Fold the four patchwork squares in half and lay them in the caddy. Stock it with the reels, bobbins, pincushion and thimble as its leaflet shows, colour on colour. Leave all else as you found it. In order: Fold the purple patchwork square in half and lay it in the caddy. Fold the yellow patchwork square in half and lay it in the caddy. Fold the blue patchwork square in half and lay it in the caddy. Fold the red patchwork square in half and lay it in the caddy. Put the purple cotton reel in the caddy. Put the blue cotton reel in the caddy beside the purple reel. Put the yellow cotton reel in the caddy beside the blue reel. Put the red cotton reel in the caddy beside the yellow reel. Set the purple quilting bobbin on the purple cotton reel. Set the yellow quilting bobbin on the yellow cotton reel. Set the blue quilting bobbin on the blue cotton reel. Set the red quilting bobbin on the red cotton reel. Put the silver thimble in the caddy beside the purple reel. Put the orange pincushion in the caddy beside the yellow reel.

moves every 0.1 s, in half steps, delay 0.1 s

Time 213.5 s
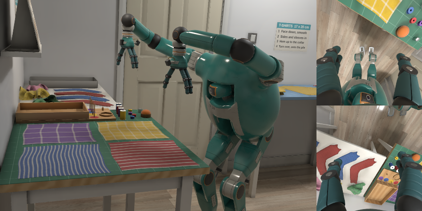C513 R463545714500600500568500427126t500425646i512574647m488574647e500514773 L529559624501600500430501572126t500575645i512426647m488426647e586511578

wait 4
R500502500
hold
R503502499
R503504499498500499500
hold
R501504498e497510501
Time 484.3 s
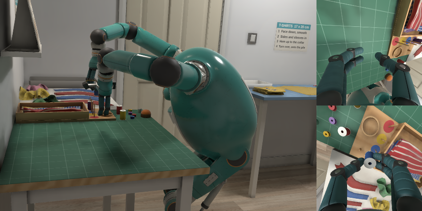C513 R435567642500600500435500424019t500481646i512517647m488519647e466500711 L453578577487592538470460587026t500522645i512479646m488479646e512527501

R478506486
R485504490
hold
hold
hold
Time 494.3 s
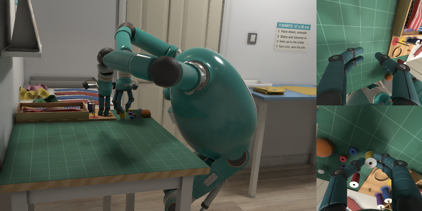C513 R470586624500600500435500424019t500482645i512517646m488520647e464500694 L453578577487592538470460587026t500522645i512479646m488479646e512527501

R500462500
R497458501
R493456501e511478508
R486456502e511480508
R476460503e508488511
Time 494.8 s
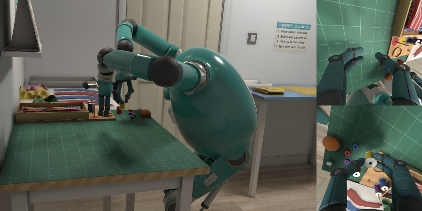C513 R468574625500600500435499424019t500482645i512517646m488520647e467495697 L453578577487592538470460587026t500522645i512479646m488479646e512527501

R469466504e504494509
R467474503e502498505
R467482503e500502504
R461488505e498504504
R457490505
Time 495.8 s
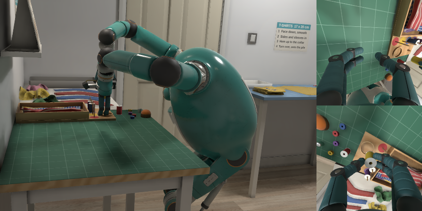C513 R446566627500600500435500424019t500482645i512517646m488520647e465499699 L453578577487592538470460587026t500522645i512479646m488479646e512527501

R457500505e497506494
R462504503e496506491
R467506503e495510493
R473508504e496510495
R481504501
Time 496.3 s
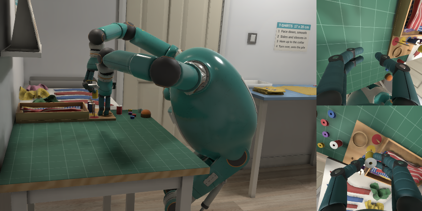C513 R436567628500600500435500424019t500482645i512517646m488520647e464501697 L453578577487592538470460587026t500522645i512479646m488479646e511527501

R491500500m500491497
hold
hold
hold
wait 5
R503504499
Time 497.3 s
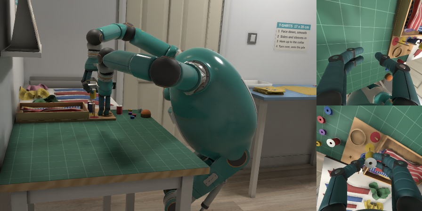C513 R435567628500600500435500424018t500482645i512517646m488520646e464502697 L453578577487592538470460587026t500522645i512479646m488479646e512527501

R505508498
R503510499
R500512500
R500514500
R500514500
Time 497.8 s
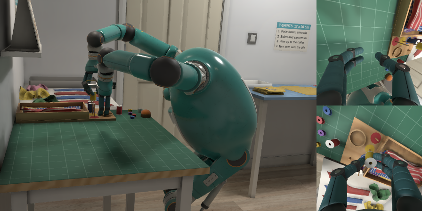C513 R435570628500600500435500424018t500482645i512517646m488520646e463503697 L453578577487592538470460587026t500522645i512479646m488479646e512527501

R500514500
R500516500
R500518500
R500522500
R500524500
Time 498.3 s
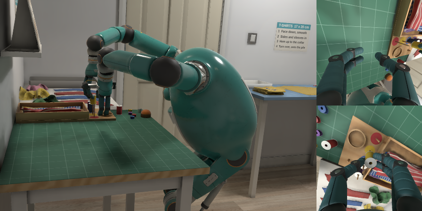C513 R435575628500600500435500424018t500482645i512517646m488520646e462505697 L453578577487592538470460587026t500522645i512479646m488479646e512527501

R500526500
R500526500
R500524500e497506496
R500520500e499502497
R500514500
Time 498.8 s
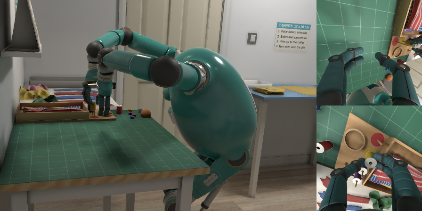C513 R435582628500600500435500424018t500482645i512517646m488520646e461508696 L453578577487592538470460587026t500522645i512479646m488479646e512527501

R500510500
R500506500
hold
hold
hold
Rt500504499i500497499m500495498
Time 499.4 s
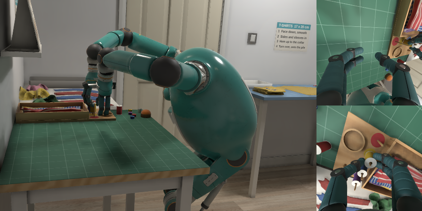C513 R435583628500600500435500424018t500482645i512517646m488520646e461508696 L453578577487592538470460587026t500522645i512479646m488479646e512527501

Rt500501500i500499500m500499500
Rt500499500i500502500m500502500
Rt500498500i500503500m500503500
Rt500496500i500504500m500504500
Rt500493500i500508500m500506500
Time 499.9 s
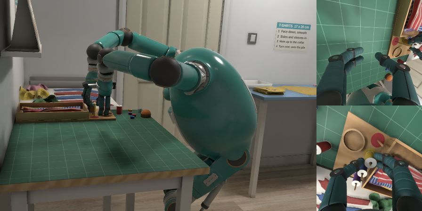C513 R435583628500600500435500424024t500479645i512519646m488523647e461508696 L453578577487592538470460587026t500522645i512479646m488479646e512527501

Rm500504500
Rt500495500
hold
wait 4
R500498500
R500494500
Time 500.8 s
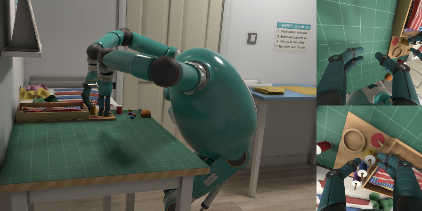C513 R435583628500600500435500424037t500472645i512526646m488527647e461508696 L453578577487592538470460587026t500522645i512479646m488479646e512527501

R500486500
R500478500
R500468500
R504462502
R511464508
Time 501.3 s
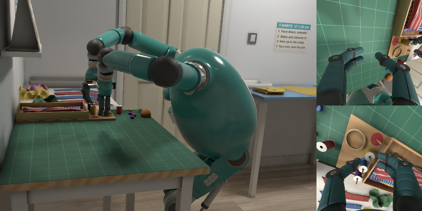C513 R435577628500600500435500424037t500472645i512526646m488527647e462506697 L453578577487592538470460587026t500522645i512479646m488479646e512527501

R523472517
R536482526
R543490529e515478537
R542498531e515480537
R542504531e513488536
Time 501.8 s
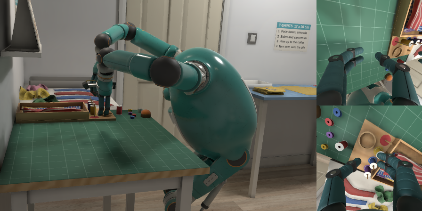C513 R444572634499600500435499424037t500472645i512526646m488527647e465501704 L453577577487592538470460587026t500522645i512479646m488479646e512527501

R545508530e513490536
R545510530
R542510528
R539514529
R536516526
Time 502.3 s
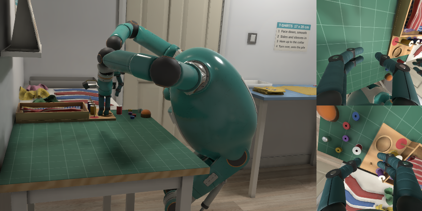C513 R457574643499600500435499424037t500472645i512526646m488527647e469498715 L453578577487592538470460587026t500522645i512479646m488479646e512527501

R530522520
R523528517
R516528513
R511522508
R507520504
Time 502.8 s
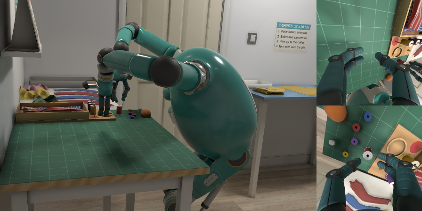C513 R463581647500600500435499424037t500472645i512526646m488527647e469500719 L453578577487592538470460587026t500522645i512479646m488479646e512527501

R504524502
R500526500e496504495
R500522500
R500518500
R500516500
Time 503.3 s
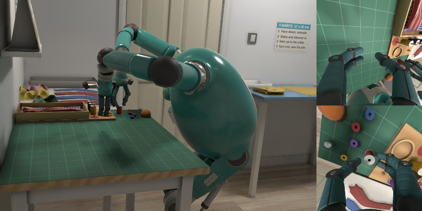C513 R463587648500600500435500424037t500472645i512526646m488527647e467502718 L453578577487592538470460587026t500522645i512479646m488479646e512527501

R500512500
R500508500
R500506500
hold
hold
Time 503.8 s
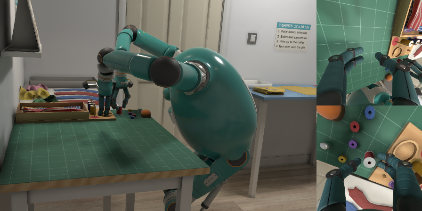C513 R463589648500600500435500424037t500472645i512526646m488527647e467504718 L453578577487592538470460587026t500522645i512479646m488479646e512527501

hold
Rt500505500i500495500m500495500
hold
Rt500505500m500495500
Rt500505500i500495500m500495500
Rt500505500i500495500m500495500
Rt500505500m500495500
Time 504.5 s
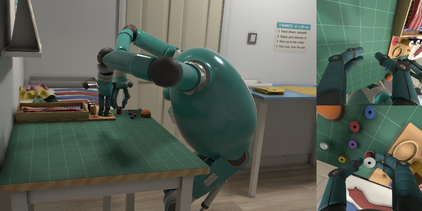C513 R463589648500600500435500424026t500478645i512521646m488521647e467504718 L453578577487592538470460587026t500522645i512479646m488479646e512527501

Rt500500499i500495500m500499500
Rt500499500i500495500
Rt500503499i500499500m500497499
Rt500508498i500499499m500495498
Rt500509498
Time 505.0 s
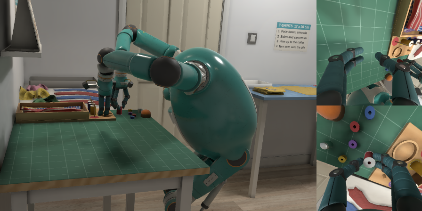C513 R463589648500600500435500424021t500479646i512517647m488519647e467504718 L453578577487592538470460587026t500522645i512479646m488479646e512527501

Ri500497498m500494498
Rt500507498i500495498m500493498
hold
Rm500492498
hold
Rt500508498
R500496500t500508497
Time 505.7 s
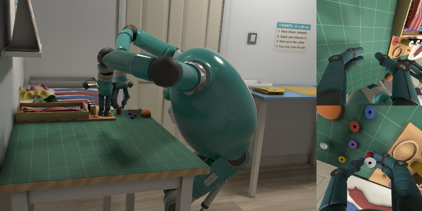C513 R463589648500600500435500424019t500481646i512517646m488519647e467504718 L453578577487592538470460587026t500522645i512479646m488479646e512527501

R500488500i500495499
R500478500
R500468500t500508497i500494498m500491497
R500462500
R498458499
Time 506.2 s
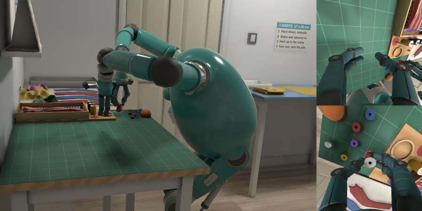C513 R463584648500600500435499424019t500482645i512517646m488519647e469501719 L453578577487592538470460587026t500522645i512479646m488479646e512527501

R497456494
R491454486t500509496
R483456480i500494498e505480482
R477464475m500491497e501482476
R475472469t500509497
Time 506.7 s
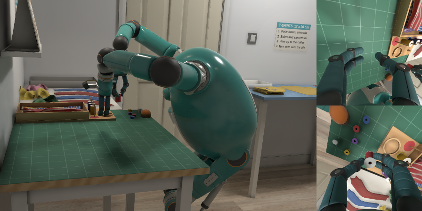C513 R460572644500600500435500424019t500482645i512517646m488519647e470496716 L453578577487592538470460587026t500522645i512479646m488479646e512527501

R475482469
R474488468
R473490466
R470492462
R469494459
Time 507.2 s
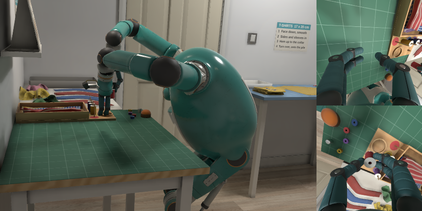C513 R453567635500600500435500424019t500482645i512517646m488519647e467497706 L453578577487592538470460587026t500522645i512479646m488479646e512527501

R468494461
R468496461
R468498461e494504456
R468500461e497502458
R471502465
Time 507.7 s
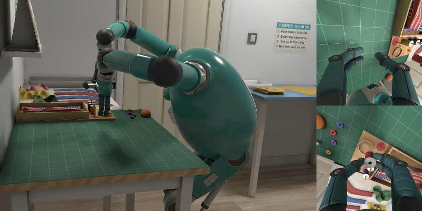C513 R445566624500600500435500424019t500482645i512517646m488519647e465498694 L453577577487592538470460587026t500522645i512479646m488479646e511527501

R475506469
R480506474
R487504482
R492504489
hold
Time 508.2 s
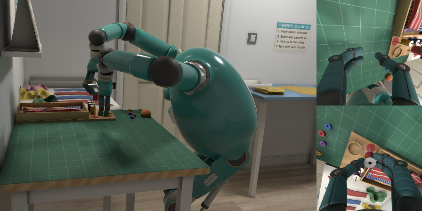C513 R439567617500600500435500424019t500482645i512517646m488519647e464501687 L453578577487592538470460587026t500522645i512479646m488479646e511527501

hold
hold
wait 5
R500504500
R498508499
R498510499
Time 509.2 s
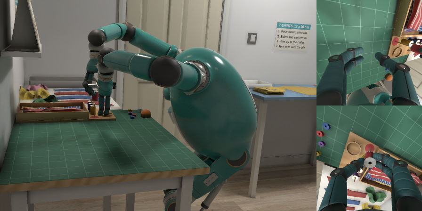C513 R439568616500600500435500424019t500482645i512517646m488519647e464502687 L453578577487592538470460587026t500522645i512479646m488479646e512527501

R500510500
R500512500
R500514500
R500514500
R500516500
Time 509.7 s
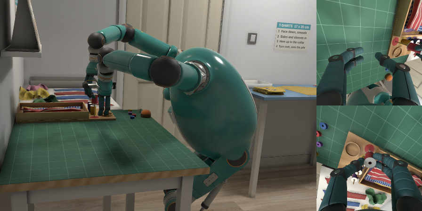C513 R439571616500600500435500424019t500482645i512517646m488519647e463504687 L453578577487592538470460587026t500522645i512479646m488479646e512527501

R500518500
R500522500
R500524500
R500526500
R500526500
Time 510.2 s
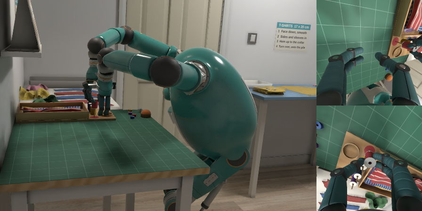C513 R439577616500600500435500424019t500482645i512517646m488519647e462507687 L453578577487592538470460587026t500522645i512479646m488479646e512527501

R500524500e498506499
R500520500e501500498
R500514500e500502500
R500508500
R500506500
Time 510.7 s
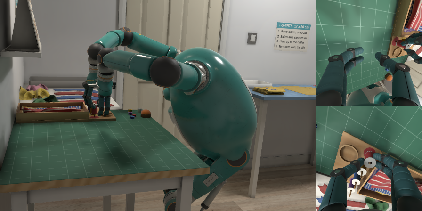C513 R439583616500600500435500424019t500482645i512517646m488519647e461508686 L453578577487592538470460587026t500522645i512479646m488479646e512527501

hold
hold
hold
Rt500505499i500497499m500495499
Rt500501500i500499500m500499500
Rt500499500i500502500m500502500
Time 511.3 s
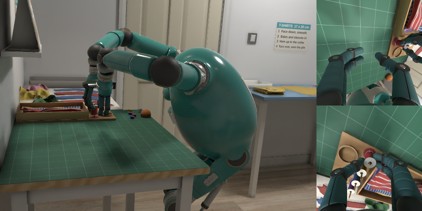C513 R439583616500600500435500424020t500481645i512517646m488519647e461508686 L453578577487592538470460587026t500522645i512479646m488479646e512527501

Rt500498500i500503500m500503500
Rt500497500i500504500m500504500
hold
Rt500498500i500503500m500501500
hold
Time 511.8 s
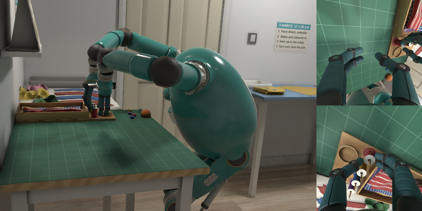C513 R439583616500600500435500424027t500478646i512521646m488523647e461508686 L453578577487592538470460587026t500522645i512479646m488479646e512527501

Rt500499500
hold
R500498500
Rt500499500
R500494500
R500486500
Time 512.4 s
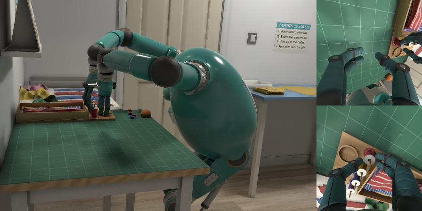C513 R439583616500600500435500424030t500476646i512522646m488523647e461508686 L453578577487592538470460587026t500522645i512479646m488479646e512527501

R500478500
R500468500
R504466502
R508468506
R517474515
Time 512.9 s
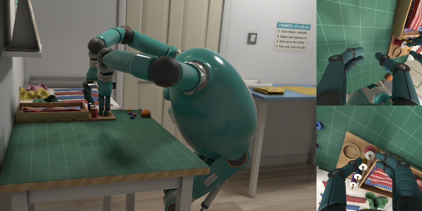C513 R440575617500600500435500424030t500476646i512522646m488523647e463504688 L453578577487592538470460587026t500522645i512479646m488479646e512527501

R531480527
R541488535
R541494535e511478540
R539498534e511480535
R539502534e510486537
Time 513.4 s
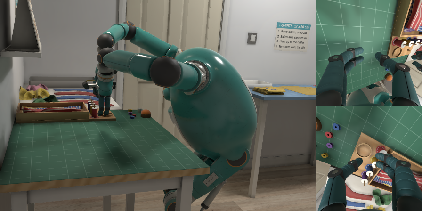C513 R449571626499600500435499424030t500476646i512522646m488523647e465499698 L453578577487592538470460587026t500522645i512479646m488479646e512527501

R541504535e509490539
R541504535e510490537
R541504533e511490535
R541506533e510492532
R539506534e510494532
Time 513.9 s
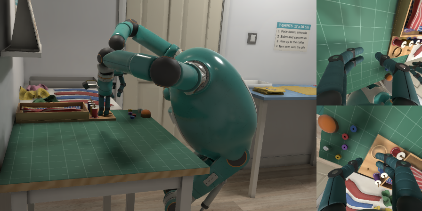C513 R461573635499600499435499424030t500476646i512522646m488523647e468496708 L453577577487592538470460587026t500522645i512479646m488479646e512527501

R537506533e511494531
R534508529e510496528
R533510528e509498525
R529512526e509498523
R526514523
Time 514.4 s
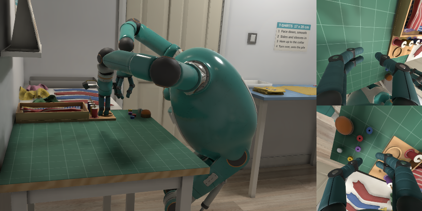C513 R470575644499600500435499424030t500476646i512522646m488523647e471495716 L453578577487592538470460587026t500522645i512479646m488479646e512527501

R524522519
R520532517
R517540515
R514542512
R513536509
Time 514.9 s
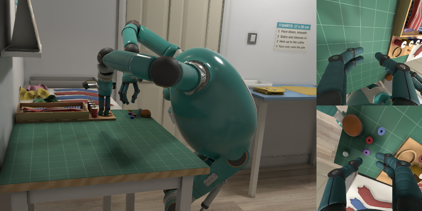C513 R475584648500600500435500424030t500476646i512522646m488523647e470498718 L453578577487592538470460587026t500522645i512479646m488479646e512527501

R509526505
R504522505
R501522503
R500524500e493508492
R501522498e493506492
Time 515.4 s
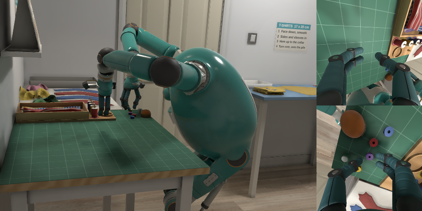C513 R476591649500600500435500424030t500476646i512522646m488523647e468502717 L453577577487592538470460587026t500522645i512479646m488479646e512527501

R500520500e494508495
R500516500
R500512500
R500508500
R500506500
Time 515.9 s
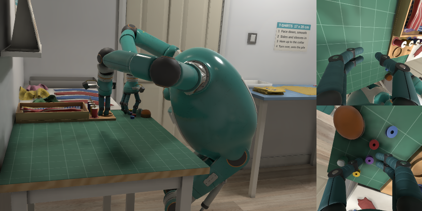C513 R476595649500600500435500424030t500476646i512522646m488523647e466503716 L453578577487592538470460587026t500522645i512479646m488479646e512527501

hold
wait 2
Rt500506499i500496500m500494499
hold
Rt500505500i500496500m500494500
Rt500504500i500496500m500495500
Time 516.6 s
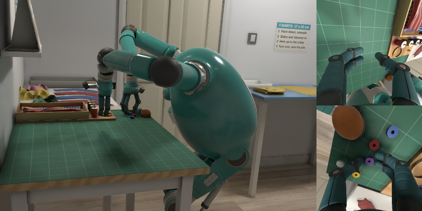C513 R476596649500600500435500424021t500480645i512519646m488519646e466504716 L453578577487592538470460587026t500522645i512479646m488479646e512527501

Rt500504500i500496500m500495500
Rt500505500i500496500m500495500
Rt500504500i500496500m500495500
Rt500499500i500496500m500500499
Ri500496500m500500499
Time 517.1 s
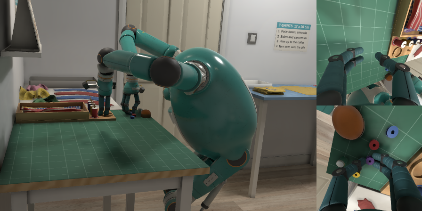C513 R476595649500600500435500424013t500484646i512514646m488515647e466504716 L453578577487592538470460587026t500522645i512479646m488479646e512527501

Ri500495500
Rt500502500i500500499m500499500
Rt500506498i500499499m500496499
Rt500508498i500498499
Rt500506498
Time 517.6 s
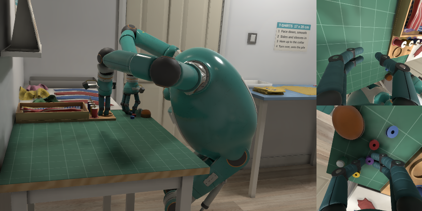C513 R476595649500600500435500424012t500484645i512513646m488514647e466504716 L453578577487592538470460587026t500522645i512479646m488479646e512527501

Ri500496498m500495498
Rt500506498i500495498m500494498
hold
hold
R500492500
